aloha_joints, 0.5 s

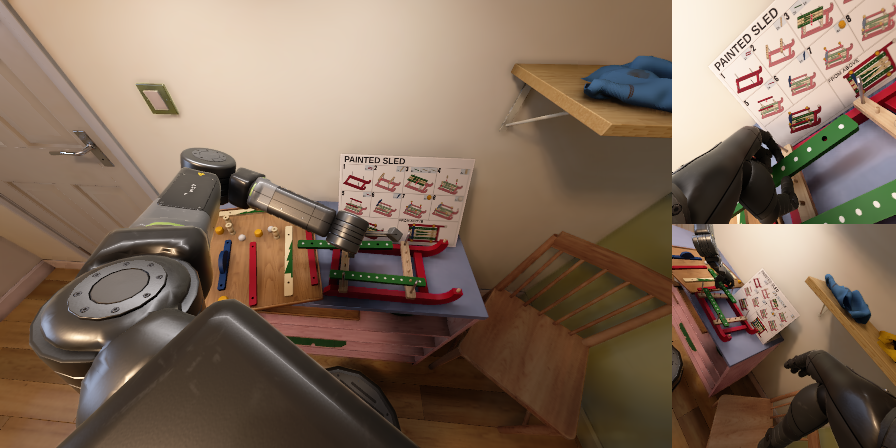R joints 73 59 -30 78 95 -103 -36, 471 -400 410, 0 0 -100, 57 82 0, 96, tips 15 -12 123, 21 106 124, 4 106 125, -13 107 122, -28 104 102. L joints 72 52 -99 126 32 -91 112, 400 226 115, 0 -1 -100, -85 -53 0, 11, tips 18 -28 107, 18 -64 108, 6 -45 63, -10 -42 56, -22 -42 51. Torso joints 368. Base. Head 34 49. Camera 58 43 658, 54 37 -75, 57 -82 0
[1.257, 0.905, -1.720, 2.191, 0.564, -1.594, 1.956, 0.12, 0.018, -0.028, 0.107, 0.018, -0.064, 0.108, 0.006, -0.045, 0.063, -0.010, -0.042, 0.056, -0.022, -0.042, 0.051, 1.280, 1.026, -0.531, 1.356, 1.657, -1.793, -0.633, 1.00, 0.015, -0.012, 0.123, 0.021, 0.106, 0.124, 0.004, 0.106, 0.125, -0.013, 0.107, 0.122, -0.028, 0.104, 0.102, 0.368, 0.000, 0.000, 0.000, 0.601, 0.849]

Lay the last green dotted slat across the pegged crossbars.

[1.251, 0.627, -1.693, 1.852, 0.592, -1.513, 1.879, 0.00, 0.018, -0.034, 0.104, 0.019, -0.058, 0.105, 0.007, -0.044, 0.064, -0.011, -0.042, 0.056, -0.021, -0.041, 0.051, 1.277, 1.028, -0.530, 1.361, 1.659, -1.792, -0.631, 1.00, 0.015, -0.012, 0.123, 0.021, 0.106, 0.124, 0.004, 0.106, 0.125, -0.013, 0.107, 0.122, -0.028, 0.104, 0.102, 0.369, 0.000, 0.000, 0.000, 0.599, 0.849]
